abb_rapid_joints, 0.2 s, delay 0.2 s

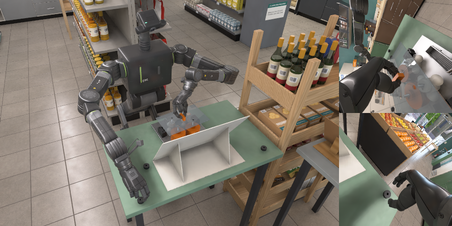R joints 100 37 -108 48 109 -46 -9, 701 -339 67, 0 0 -100, 96 26 0, 44, tips 15 17 124, 23 77 125, 6 76 125, -10 40 66, -21 39 60. L joints 77 39 -64 127 70 -69 -15, 411 28 129, 45 0 -89, 1 100 0, 8, tips 16 -36 123, 23 -59 125, 7 -59 124, -10 -42 56, -22 -42 51. Torso joints 259. Base. Camera 1319 -508 992, -70 35 -63, 46 89 -1
T_ROB_R: MoveAbsJ [99.7,37.3,-108.0,47.6,108.8,-45.6,-9.2], vmax, fine, tool0;
T_ROB_R: g_MoveTo 44.3;
T_ROB_R: Set_thumb [14.6,17.1,124.2];
T_ROB_R: Set_index [23.3,76.8,125.1];
T_ROB_R: Set_middle [6.0,76.1,125.1];
T_ROB_R: Set_ring [-10.0,40.2,66.3];
T_ROB_R: Set_little [-21.4,39.1,59.7];
T_ROB_L: MoveAbsJ [77.2,39.1,-64.0,126.7,70.0,-69.0,-15.0], vmax, fine, tool0;
T_ROB_L: g_MoveTo 8.5;
T_ROB_L: Set_thumb [15.8,-35.7,123.2];
T_ROB_L: Set_index [23.3,-59.1,124.6];
T_ROB_L: Set_middle [7.2,-59.2,124.4];
T_ROB_L: Set_ring [-10.1,-42.5,56.1];
T_ROB_L: Set_little [-21.8,-41.5,51.3];
Set_torso [259.4];
Set_base [0.0,0.0,0.0];

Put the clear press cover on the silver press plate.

T_ROB_R: g_MoveTo 44.6;
T_ROB_R: Set_thumb [14.5,16.8,124.2];
T_ROB_R: Set_index [23.3,76.9,125.1];
T_ROB_R: Set_middle [6.0,76.2,125.2];
T_ROB_R: Set_ring [-10.0,40.2,66.4];
T_ROB_R: Set_little [-21.0,38.9,60.3];
T_ROB_L: MoveAbsJ [75.3,40.2,-63.7,126.7,70.1,-66.7,-16.5], vmax, fine, tool0;
T_ROB_L: g_MoveTo 0.0;
T_ROB_L: Set_thumb [17.0,-57.7,114.1];
T_ROB_L: Set_index [21.2,-47.3,120.3];
T_ROB_L: Set_middle [5.3,-47.2,118.3];
T_ROB_L: Set_ring [-10.2,-42.7,55.7];
T_ROB_L: Set_little [-21.1,-40.7,52.1];
